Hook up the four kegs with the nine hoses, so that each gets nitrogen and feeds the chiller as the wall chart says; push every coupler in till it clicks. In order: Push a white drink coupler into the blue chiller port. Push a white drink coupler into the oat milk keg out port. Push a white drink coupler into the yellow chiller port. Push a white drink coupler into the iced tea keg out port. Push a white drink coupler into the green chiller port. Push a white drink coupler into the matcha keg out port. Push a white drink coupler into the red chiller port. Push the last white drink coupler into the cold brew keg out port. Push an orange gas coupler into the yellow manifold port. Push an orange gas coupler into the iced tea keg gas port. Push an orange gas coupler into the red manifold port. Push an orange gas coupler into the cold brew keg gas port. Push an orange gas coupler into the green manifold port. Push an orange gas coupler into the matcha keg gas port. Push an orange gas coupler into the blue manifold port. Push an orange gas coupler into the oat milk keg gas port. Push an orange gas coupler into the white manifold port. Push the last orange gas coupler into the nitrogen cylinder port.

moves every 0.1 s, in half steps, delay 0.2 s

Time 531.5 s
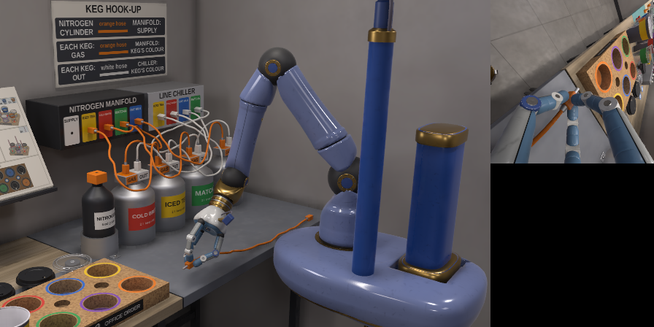C514 R470651601459571442409465521008t500486646i506503642m487508646e521530629

R488446512498500498500t499515492m516483488
R481420515498508489500i493497496m516483487
R475402518499518480500t499516491i493496496m517482486
R473392518498524473500t499517491
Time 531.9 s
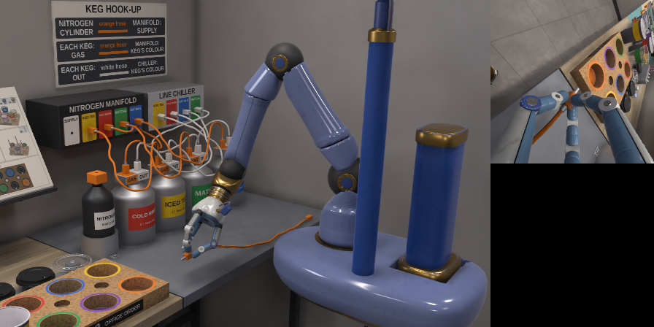C514 R468644602460571442409466522008t500485646i505503642m487508646e525527628

R473392518499528471500t499517491
R472394520499532469500i494497496m518482485
R474398520499534469500t499517490m518481485
R475402518497536469500
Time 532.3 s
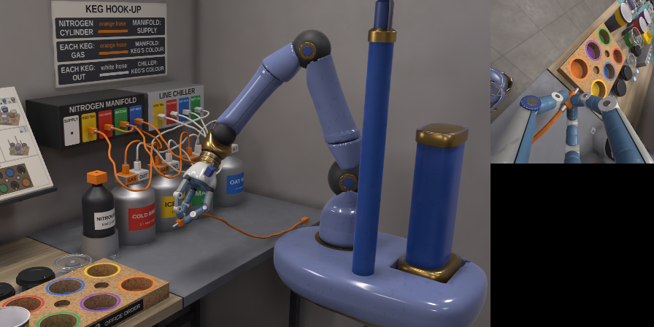C514 R462619607464578449410486541007t500485646i505503642m487508646e544518621

R475408516499536469500
R473412518501536470500t499517491i495497498m517481486
R468416521501538472500
R459426528504542478500
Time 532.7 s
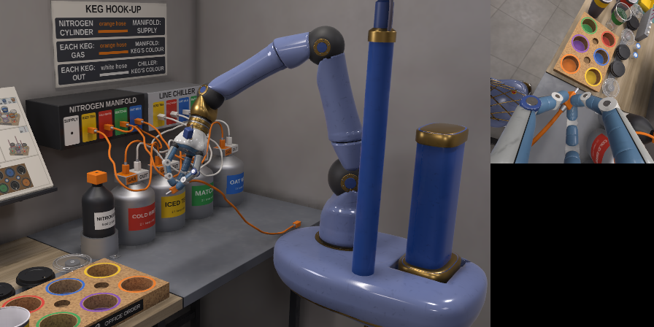C514 R457599611470586458423504563007t500485646i504503641m487508646e549516618

R450438534507544483500t499518491i496498498m518481485
R443452539511544492500t499518490i497498498
R441464541514542500500
R440476543515542508500
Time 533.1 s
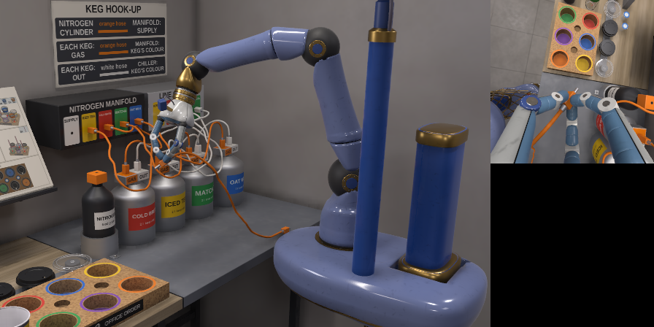C514 R449587618471591469443510582007t500485646i504503642m487507646e546517618

R440482543516542515500t499517490i497499499
R438484543517542519500t499517490i498499499m517481485
R441486541517540521500t499517490
R440486543514538525500t499517490m517480485
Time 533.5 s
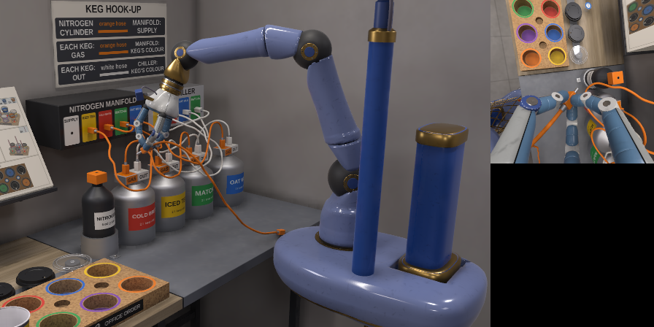C514 R434582629457590492474496596008t500485646i504503642m487507646e540519616

R440488543514536527500t499517491e483508477
R438490545515534531500t499517491i499499500
R438490543515532533500t499517491
R438494547515530535500t499517491
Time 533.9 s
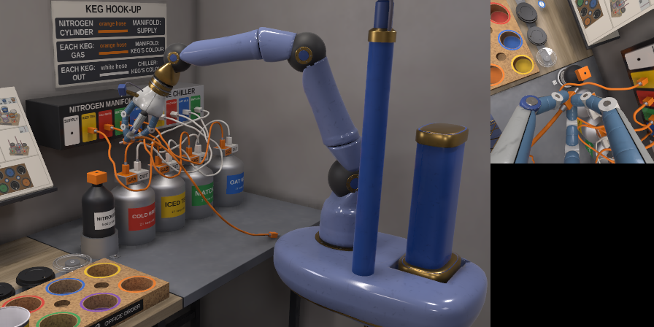C514 R421578638443581514501483599008t500485646i505503642m487507646e536521613

R433500548514528537500t498517490
R425512553511520532500t498517491
R416522557508514524500t498517491m517481485
R412528567506508515500t498517491
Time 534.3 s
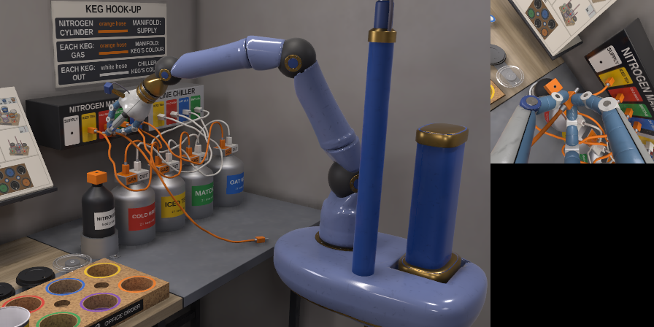C514 R409577647431566532523478595008t500485646i505504643m487507646e531523609

R417530563t498517491
R437526551t498517490
R460516534t498517490
R481508515t498517490i499499499
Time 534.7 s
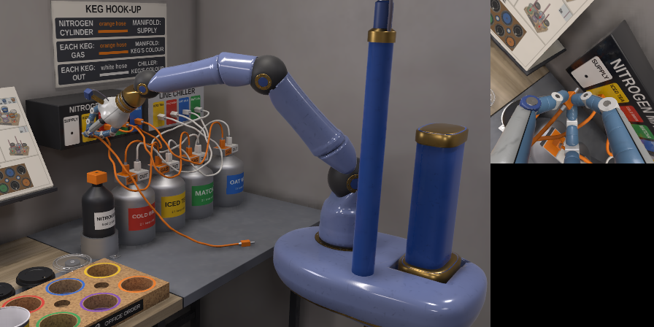C514 R391582660428559537529477593008t500485646i505504643m487507646e515534611

Rt498517490
Rt498517490
Rt498517491
Rt498517491
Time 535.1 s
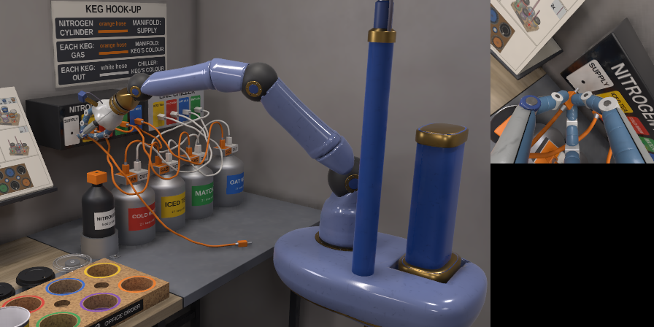C514 R387584663428558537529477593008t500485646i506504642m487507646e509539615

Rt498517491
Rt498517491
Rt498517491
Rt498517491
Rt498517491
Rt498517491i499499500
Rt498517491
R495498503498500500500t498517491
R491496507498496498500t498517491
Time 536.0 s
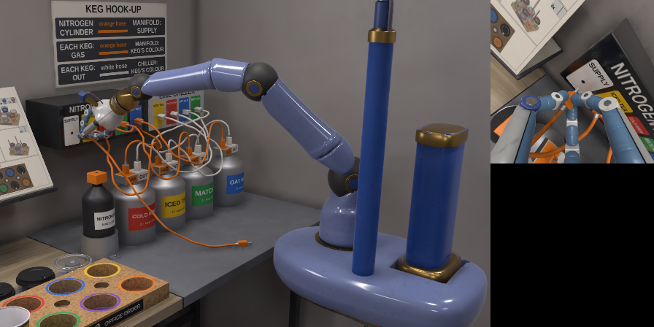C514 R387584663428558537529477593008t500485646i506504643m487507646e510538615

R488494510498494498500t498517491
R488494512498494498500t498517491
R489496508t498517491
R493498507498498500500t498517491i500499500
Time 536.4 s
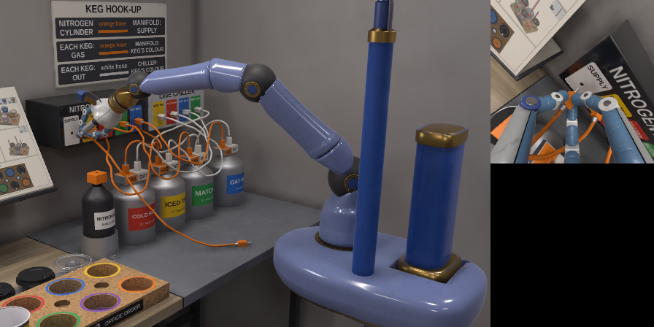C514 R385583664427560534526478594008t500485646i506504643m487507646e508540619

R495498503t498517491
Rt498517491
Rt498517490m517481485
Rt498517490
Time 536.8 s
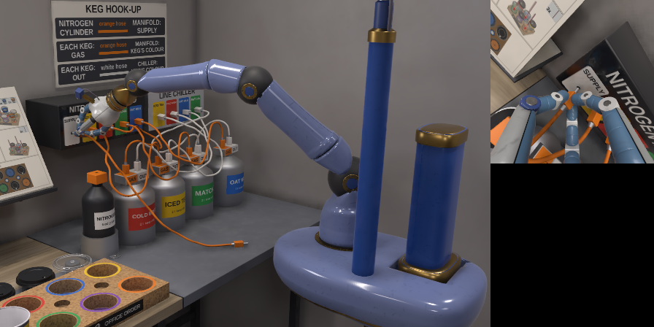C514 R384583665427560533525478594009t500485646i506503643m487507646e507542621

Rt498517490i499499499
Rt498517491
Rt498517491
Rt498515493i501500501m515483488
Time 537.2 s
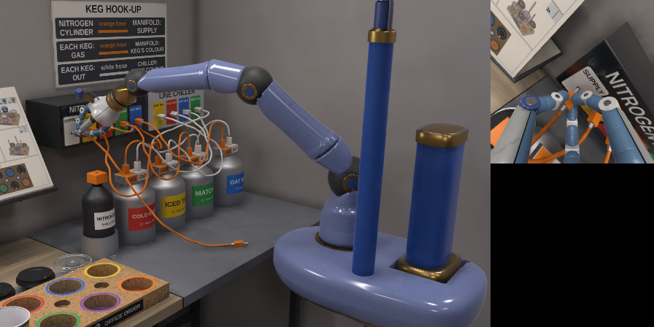C514 R384583665427560533525478594009t500485646i507504643m487507646e507542621

Rt499512494i503501502m512486491
Rt499512494
Rt499514493m514485489
Rt499513493i492496494m514487490
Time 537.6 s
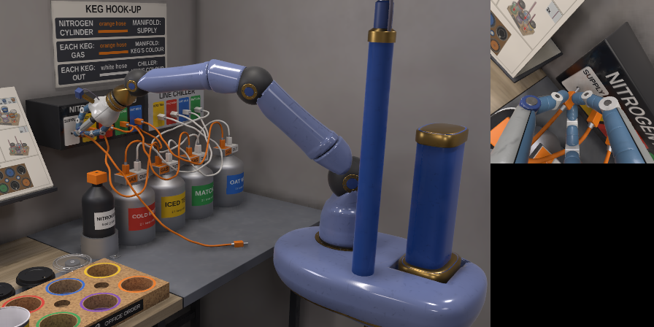C514 R384583665427560533525478594010t500485646i509504644m487508646e507542621

Rt499509496i496498497m509491494
Rt499510496i498500499m509489494
Rt499511495i499500500m511487492
Rt499513494i497499499m513486491
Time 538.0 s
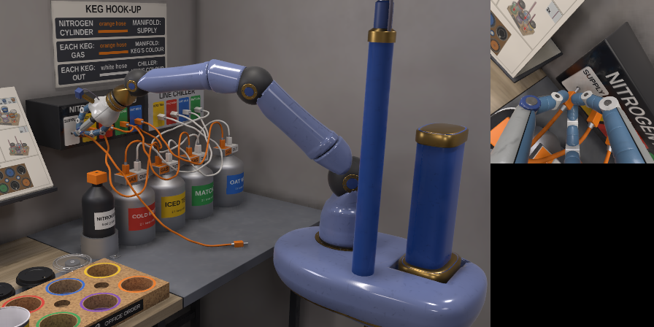C514 R384583665427560533525478594009t500485646i507503642m487508646e507542621

Rt499513493i497498498
Rt499513493
Rt499513493m513485490
R500500500498498498500
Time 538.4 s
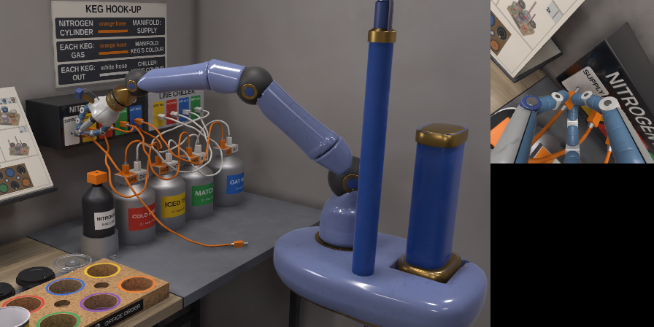C514 R384583665427560533525478594009t500486646i506504643m487508646e507542621

R500502500497498495500t499513493i499499499
R498502502
R495500503
R495498505
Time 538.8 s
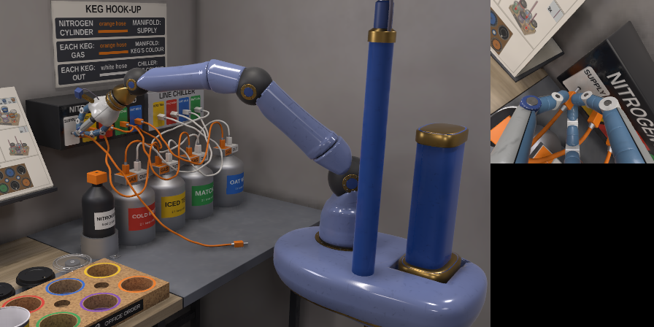C514 R383583665428562531523479595009t500486646i506504642m487508646e506543622

R493498507
R493500505t499513493i500499500
Rt499513493i499499500m514484489
R498500502t499515492i497498499m516483487
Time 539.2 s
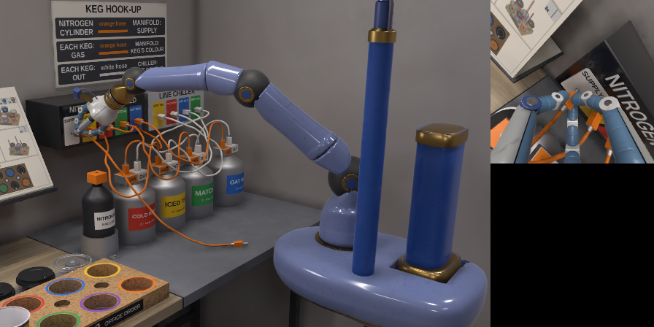C514 R382583666428562531523479595008t500486646i506503642m487508646e505544623

Rt499517491i495497498m518481486
Rt499518490i494496497m519481484
Rt499517490m518481485
R498502502t499524485i488493491m526478477
R493502503502500502500t499525484i486492490m527477475
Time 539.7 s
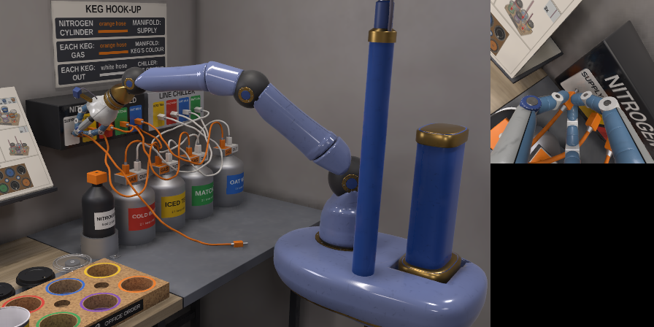C514 R382583666428562531523479595008t500486646i506503642m487508646e505544623

R491504505503500505500t499525484m528477475
R489504508503500505500t499525484
R486506510504500503500t499524485m526477477
R486504510504502503500t498524485i487492491m526477476
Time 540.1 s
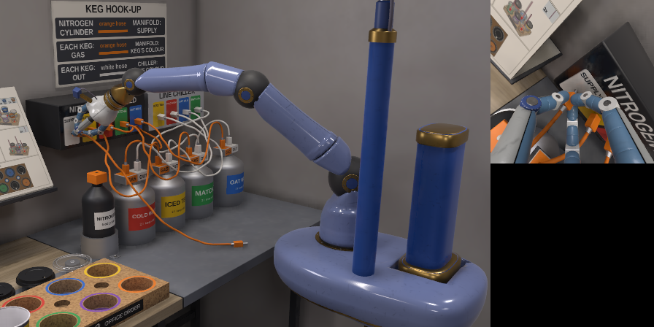C514 R381583667427560532524478595007t500486646i505503642m487508645e504545623

R484506510t498524485
R484506512502500502500t498524485i488493492
R484506512t498524485i489493493
Rt498524485
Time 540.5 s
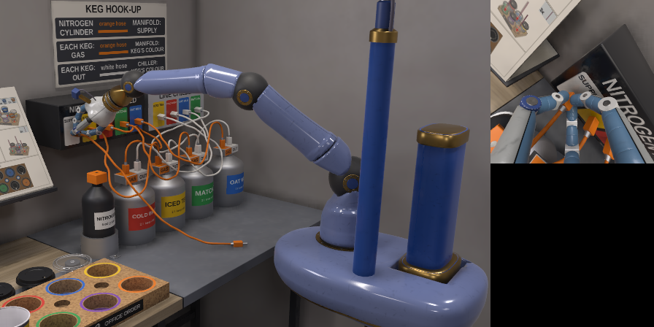C514 R380583667426558534525477594007t500486646i505502641m486507645e503546623

Rt500524486i482490485m529484479
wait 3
Rt500522487i483490486m528484480
R495506503t500511494i491495494m514492492
R500506502t500499500i500500501m501500500
